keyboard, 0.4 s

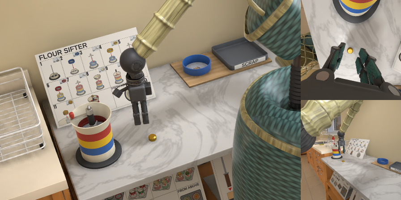R -152 1086 1420, 0 100 0, -9 0 100, 42. Camera 1208, -6 58 81, 99 11 0

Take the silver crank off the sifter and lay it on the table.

> a38 r82 s10 e16
